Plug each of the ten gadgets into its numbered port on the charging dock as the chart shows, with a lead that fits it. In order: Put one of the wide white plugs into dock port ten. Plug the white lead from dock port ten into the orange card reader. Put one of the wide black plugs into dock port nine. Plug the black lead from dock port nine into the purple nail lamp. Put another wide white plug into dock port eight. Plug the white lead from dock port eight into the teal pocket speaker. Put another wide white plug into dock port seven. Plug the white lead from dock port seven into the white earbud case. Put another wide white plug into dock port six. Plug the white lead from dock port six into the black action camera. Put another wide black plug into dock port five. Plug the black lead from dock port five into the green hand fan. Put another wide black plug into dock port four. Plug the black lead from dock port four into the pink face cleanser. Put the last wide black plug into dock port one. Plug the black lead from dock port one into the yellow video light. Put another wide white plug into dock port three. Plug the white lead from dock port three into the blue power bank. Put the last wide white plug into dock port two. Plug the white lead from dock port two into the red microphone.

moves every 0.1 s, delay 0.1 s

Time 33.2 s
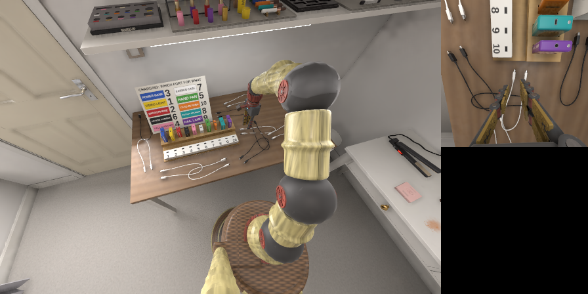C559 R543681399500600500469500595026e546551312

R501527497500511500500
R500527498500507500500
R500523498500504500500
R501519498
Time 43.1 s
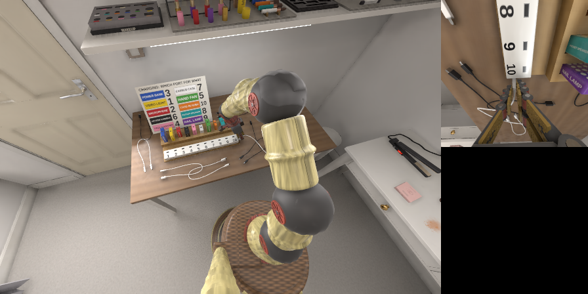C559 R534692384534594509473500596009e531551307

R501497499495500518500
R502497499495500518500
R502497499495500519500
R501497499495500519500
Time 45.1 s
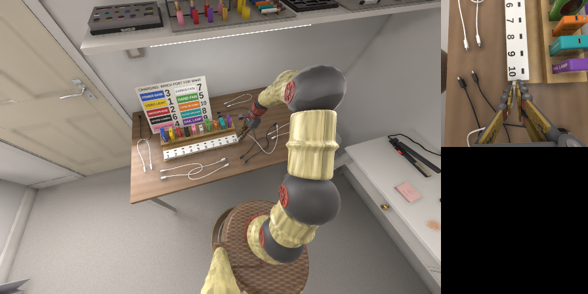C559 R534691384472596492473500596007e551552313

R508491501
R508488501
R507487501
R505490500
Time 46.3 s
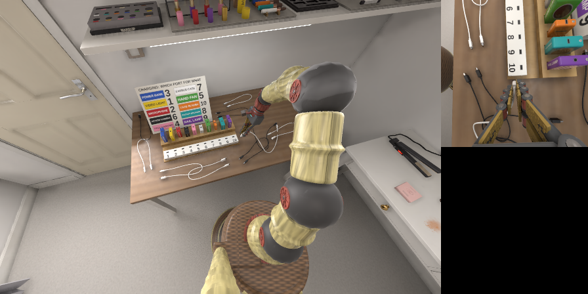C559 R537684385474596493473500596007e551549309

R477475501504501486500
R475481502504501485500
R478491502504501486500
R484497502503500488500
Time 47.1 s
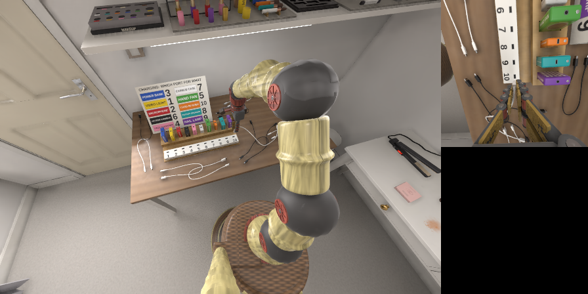C559 R524676387505600501475500597007e537544303

hold
R501499499500500500500
hold
hold
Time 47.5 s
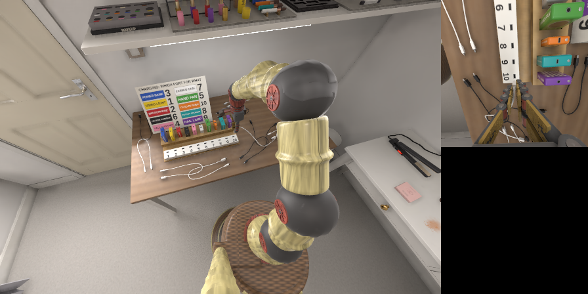C559 R524676387506600502475500597007e537544303

hold
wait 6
R499503498
R497507498
R495511498
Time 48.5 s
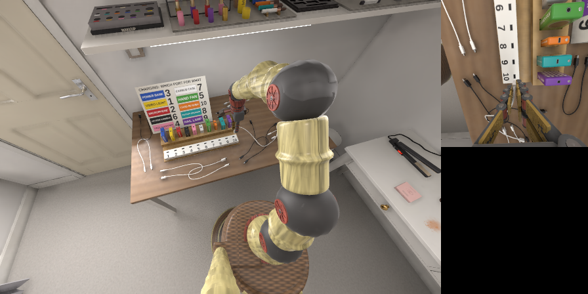C559 R524677387506600502475500597007e537544303

R495511499
R498511499500500501500
R500509499
R502506499
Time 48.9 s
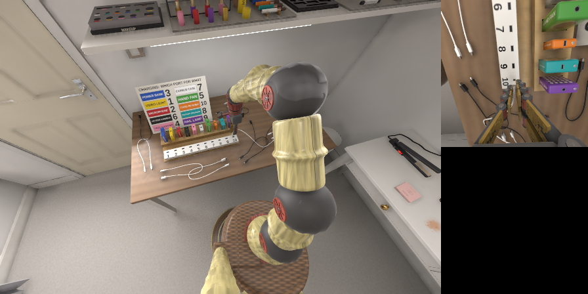C559 R522682386506600501475500597007e536547306

R502504499
R502502499
R502502499
R502502499
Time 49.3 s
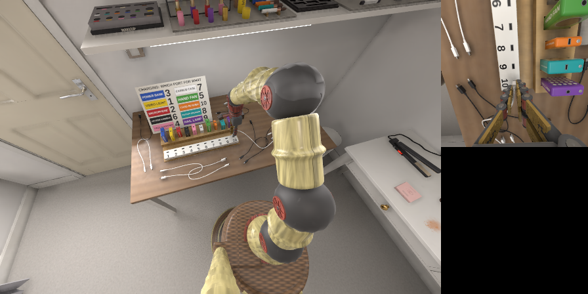C559 R522685387505600501475500597007e535548307

R502502499
R502503499
R501506499
R500509499
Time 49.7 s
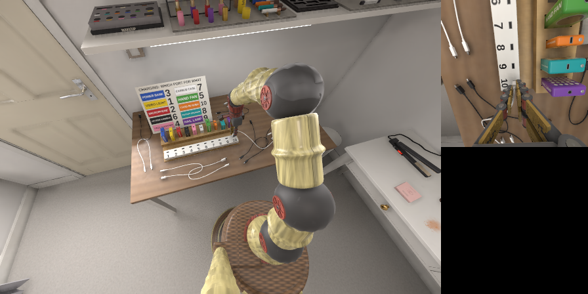C559 R523686387505600502475500597007e536548308

R500512499
R500511498
hold
hold
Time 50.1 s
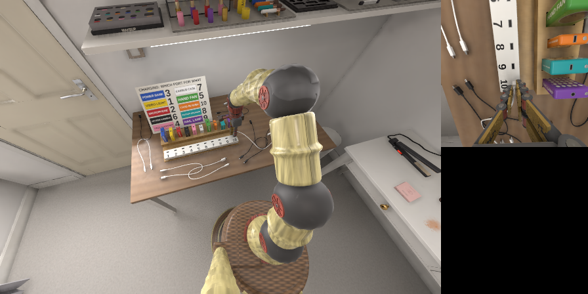C559 R522688388505600501475500597007e535550310

R500505498
R500504498
R500502498
R500499498
R500498498
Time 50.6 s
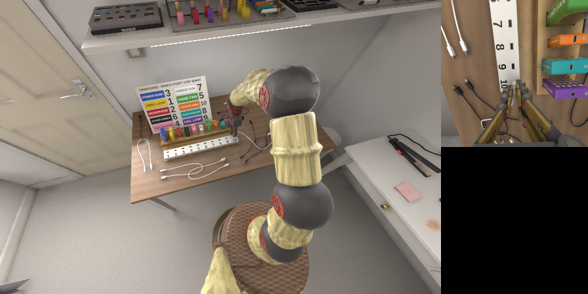C559 R522688387505600501475500597007e535550309

R500497498
hold
hold
hold
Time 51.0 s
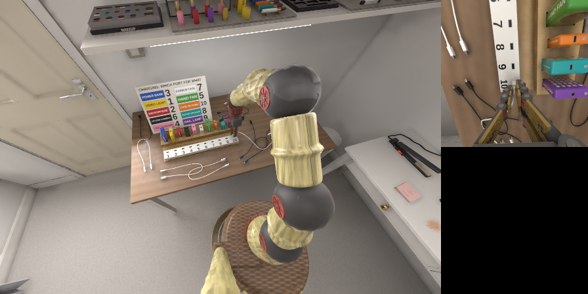C559 R523688387505600502475500597007e535549308

R500498499500500500519
hold
hold
hold
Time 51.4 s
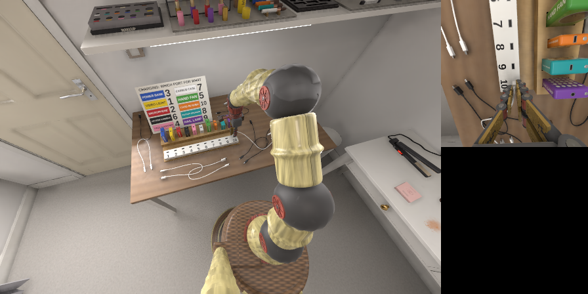C559 R523688387506600502475500597007e535549308

hold
R501499499
hold
hold
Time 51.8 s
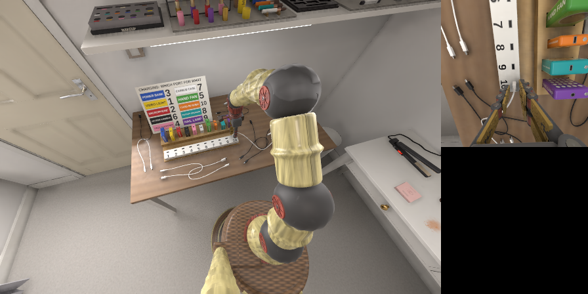C559 R523688387505600502475500597026e535549308

R500498499
R496497497
R491496496
R484495495
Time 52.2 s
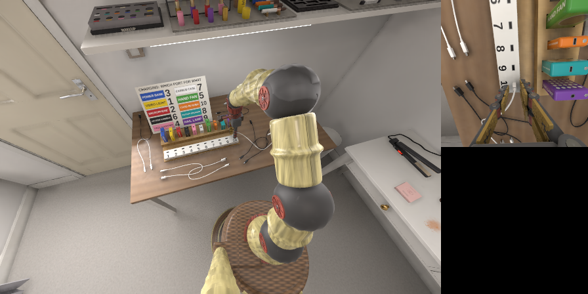C559 R521688386505600502475500597026e535549308

R480493494
R479490493
R480489493
R485489495
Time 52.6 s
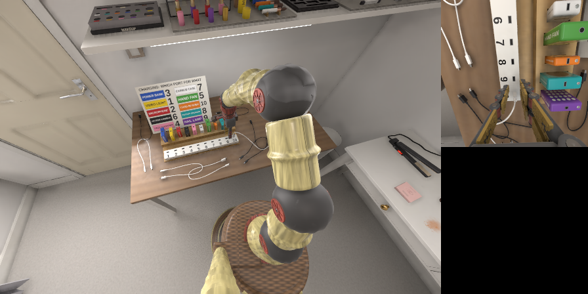C559 R513685384506600502475500597026e532548306

R490491497
R495494498
hold
hold
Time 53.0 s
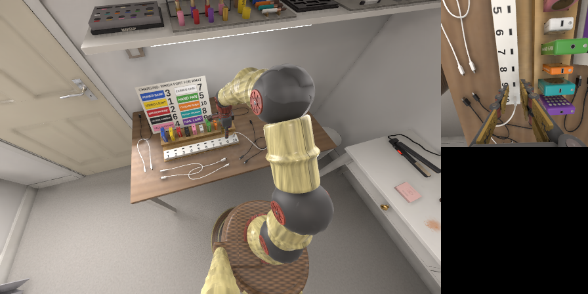C559 R509683383506600502475500597026e530547304

hold
R501492499
R501485499
R501471499500502500500
R503460500500505500500
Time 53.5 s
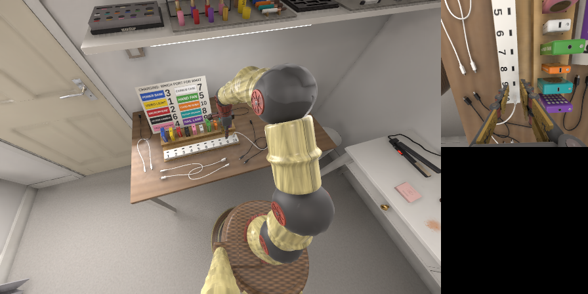C559 R509680383505600502475500597026e530546302

R510453502500511501500
R518455504499517501500
R529466508499523502500
R538479510500527502500
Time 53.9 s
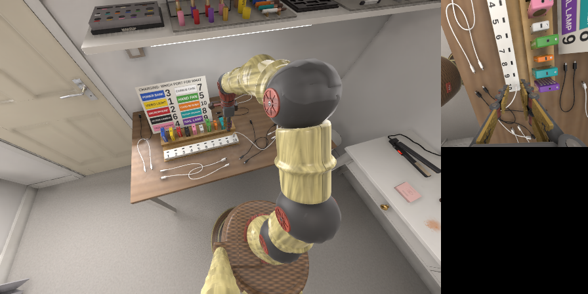C559 R512662384504600501490500599026e534540296

R545491512500528502500
R548499512500528501500
R550506513500527501500
R551509513501526500500
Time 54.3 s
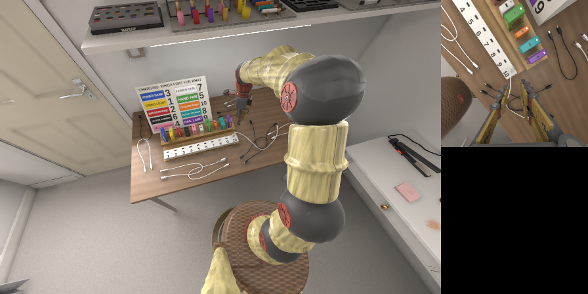C559 R530658389501600499529500596027e541539297

R551511513501526500500
R551512513501526500500
R551513513501525500500
R551513513501525499500
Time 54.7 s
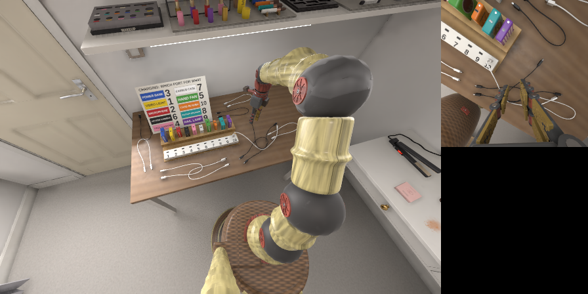C559 R551663395499600499563501577026e549543303

R551513513500526499500
R551513513500526499500
R550514513501526499500
R547514512501526499500
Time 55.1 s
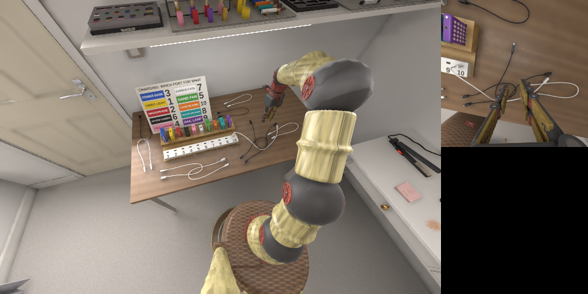C559 R572669401499600499588501548026e558549310

R543514511501526499500
R538514509501524499500
R528514507500519499500
R519513505500513499500
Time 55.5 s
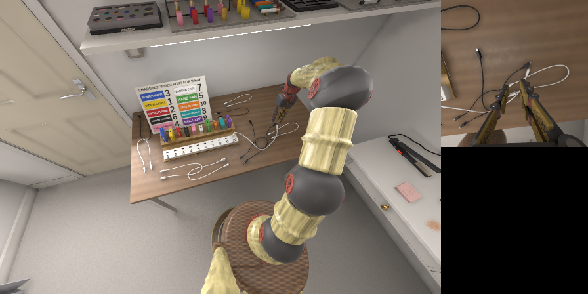C559 R591676406499600500599501513026e567555317

R510510502501507499500
R504505500501503499500
R500500499
hold
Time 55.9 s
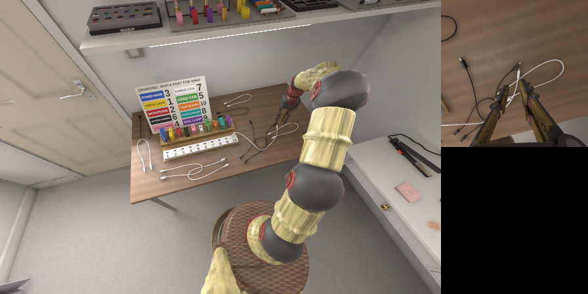C559 R597680407499600500600501499026e570559319

hold
hold
hold
R498498499
hold
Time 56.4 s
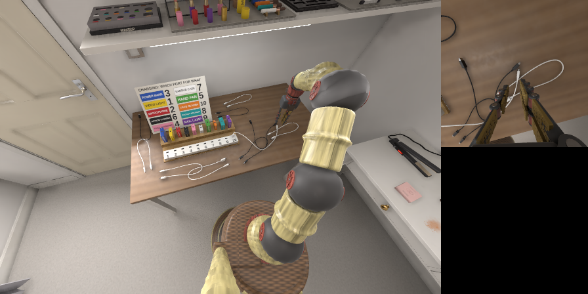C559 R597681407500600500600500499026e570559320

hold
hold
R501502500500502500500
R503506500500504500500
R505514500500505500500
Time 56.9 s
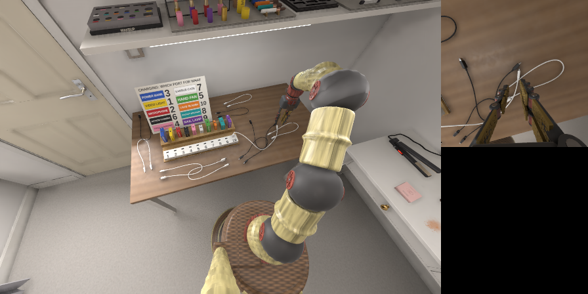C559 R597681408500600500600500498026e570559320

R505521500500507500500
R504525500500506500500
R503524501501504499500
R502521499
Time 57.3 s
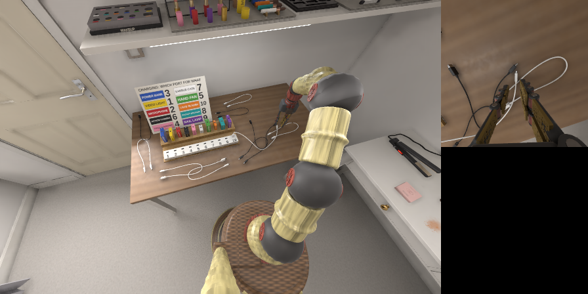C559 R599690408499600500599501490026e572564323

R500516499
R500511499500500500500
R499508499
R499505499
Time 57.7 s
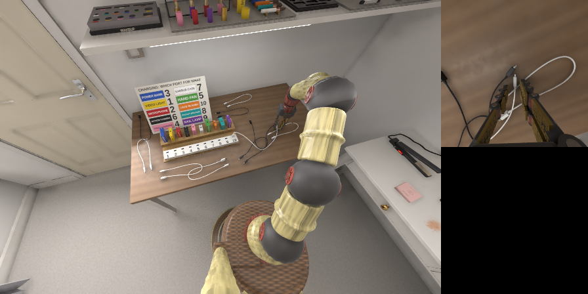C559 R599698408500600500599500488026e573568326

R499501499
R500499499
hold
hold
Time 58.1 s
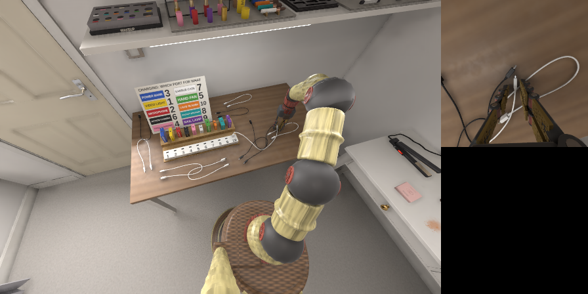C559 R599700408500600500599500488026e573569327

hold
R499498499
R499498498500500500473
hold
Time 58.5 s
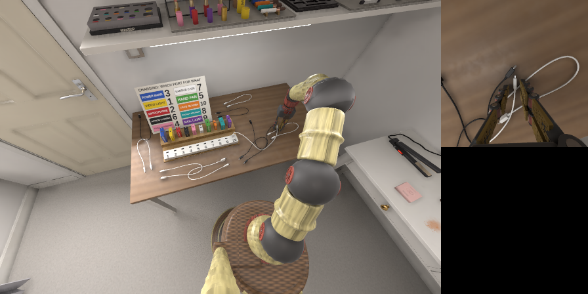C559 R599700408500600500599500488026e573569327

hold
hold
hold
hold
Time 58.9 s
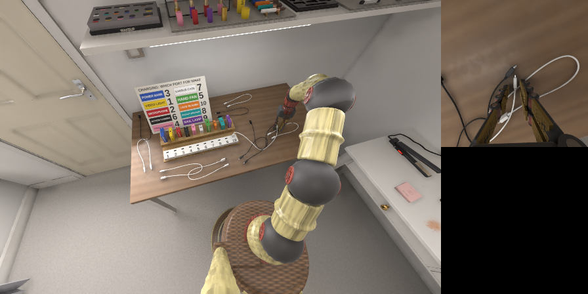C559 R599700408500600500599500488024e573569326

hold
hold
hold
hold
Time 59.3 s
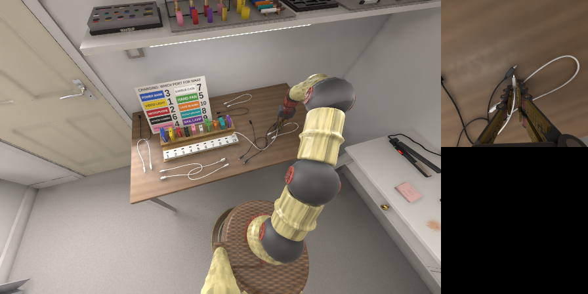C559 R599700408500600500599500488007e573569326

hold
hold
hold
R499496499
